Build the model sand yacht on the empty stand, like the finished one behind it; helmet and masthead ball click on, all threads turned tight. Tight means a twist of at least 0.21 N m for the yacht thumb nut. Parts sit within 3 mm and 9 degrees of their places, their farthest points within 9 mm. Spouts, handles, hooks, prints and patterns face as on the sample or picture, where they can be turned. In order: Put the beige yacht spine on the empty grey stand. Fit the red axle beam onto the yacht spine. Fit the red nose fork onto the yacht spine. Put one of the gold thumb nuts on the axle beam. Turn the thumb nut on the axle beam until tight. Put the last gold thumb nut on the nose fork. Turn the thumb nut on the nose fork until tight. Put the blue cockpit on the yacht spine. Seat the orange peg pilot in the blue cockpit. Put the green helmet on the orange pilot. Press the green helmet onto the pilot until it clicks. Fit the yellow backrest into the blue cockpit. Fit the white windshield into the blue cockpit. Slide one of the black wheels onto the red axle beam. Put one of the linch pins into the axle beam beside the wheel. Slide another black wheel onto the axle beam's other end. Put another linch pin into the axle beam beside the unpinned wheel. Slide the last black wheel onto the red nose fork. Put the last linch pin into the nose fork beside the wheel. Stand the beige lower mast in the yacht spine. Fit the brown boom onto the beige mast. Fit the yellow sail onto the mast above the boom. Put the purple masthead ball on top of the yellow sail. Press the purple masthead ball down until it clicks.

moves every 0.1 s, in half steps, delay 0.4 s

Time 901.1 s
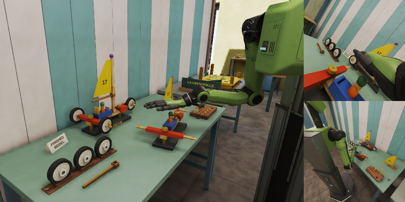C518 R512592478454589496412454492030t556604575i527643597m504653602r483645597e628565501

R406512448502496475500
R413500436500492475500
R421490426500488475500
R431480418501484477500
R440472413499480480500
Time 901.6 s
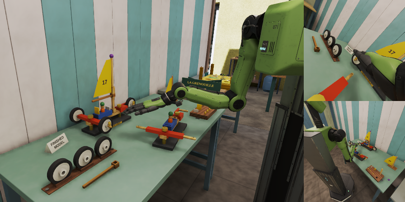C518 R489596472472596501404472494030t556604575i527643597m504653602r483645597e601569488

R452468419500480484500
R463468431501482487500
R475474448500486492500
R485480462499492494500
R495490481499496496500
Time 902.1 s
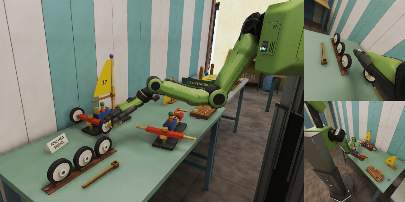C518 R471591452493600499402493480030t556604575i527643597m504653602r483645597e571560471

hold
R502500500
hold
hold
Rt510494502i498495505m500493507r500498502
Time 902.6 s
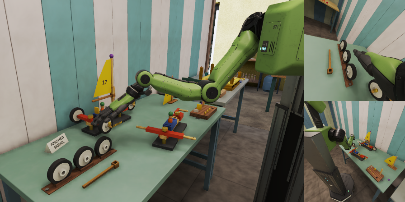C518 R467586442500600499404500472030t556604575i527643597m504653602r483645597e559552464

Rt522471517i494484515m499455523r501475518
Rt516442536i491472522m500409509r503430520
Rt485418545i491471519m502405470r506404485
Rt440410532i495477512m503440450r506425452
Rt443438514i498488505r504467452
Rt467467500
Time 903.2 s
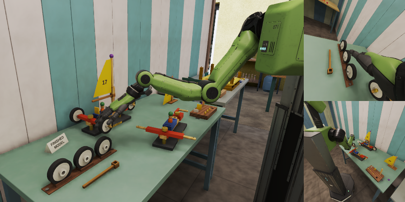C518 R467586442500600499404500472026t572588584i522633607m504624621r483630610e560552464

Rt488489497m500499496r500500493
Rt495497499r500500497
hold
hold
hold
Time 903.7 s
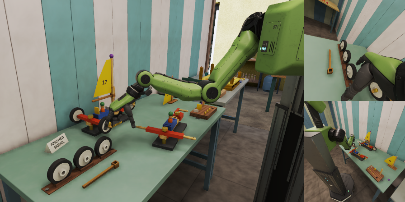C518 R467586442500600499404500472071t520489624i516606623m507544575r490540568e560552464

B496500502
B486500507
B473500515
B460499526
R506494499 B449498535
R503496497 B441497538
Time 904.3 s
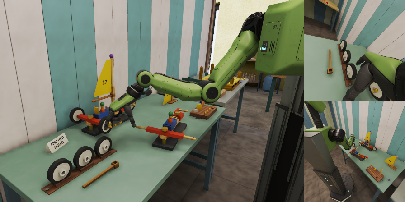C518 R467587442500600499404500472072t515488623i516606623m506543574r490540566e560552464

B437497538
B436496537
B438496535
B442497531
B451497524
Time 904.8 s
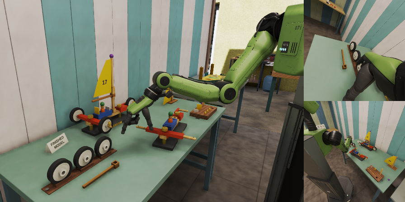C518 R489586433500600499406500465072t515488623i516606623m506543574r490540566e580552462

B463498519
B475498512
hold
R496504500 B498498495
B501498486
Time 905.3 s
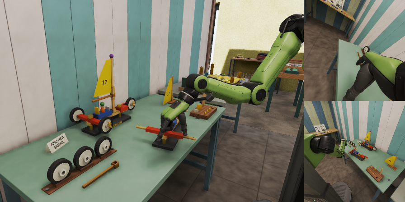C518 R522586421500600499411500454072t515488623i516606623m506543574r490540566e608552460

B500498477
B500498468
R502496502 B500498459
B500498451
B500498443
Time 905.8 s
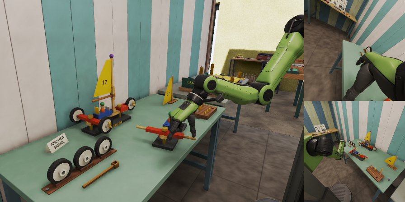C518 R528586421500600499412500453072t515488623i516606623m506543574r490540566e615552462

R500500502 B500498436
B500498430
B499498426
B499498423
R500500500 B499498419
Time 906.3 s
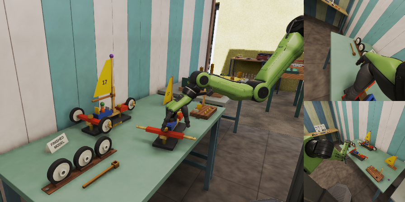C518 R525586448500600499405500468072t515488623i516606623m506543574r490540566e617552474

B500498416
B500498416
R501500502 B499498417
R500500500500500500500 B499498419
B499498422
